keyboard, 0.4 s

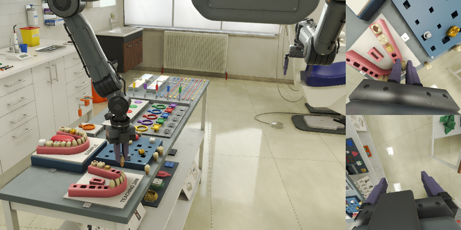R 576 385 1543, 0 100 0, 97 0 -24, 94. L -170 608 1111, 0 100 0, 90 0 44, 17. Base. Camera 690, 1 37 93, 100 -3 0

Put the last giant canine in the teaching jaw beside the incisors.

L> d1 f1 s28 q6 x4
